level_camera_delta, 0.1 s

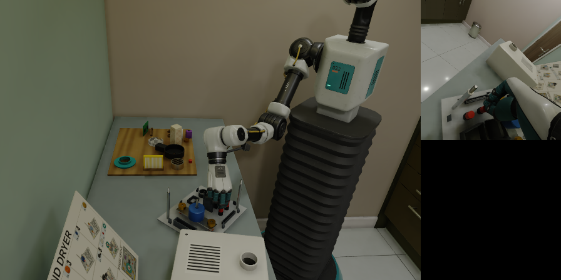R 94 704 844, 1 100 -2, 17 -2 -98, 0, tips 15 43 124, 24 50 125, 6 51 125, -10 40 64, -21 39 57. Base. Camera 761, 4 48 88, 100 -8 0

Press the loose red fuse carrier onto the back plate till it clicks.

R500500500t501502499i499497499m500499499r500500497l500500498
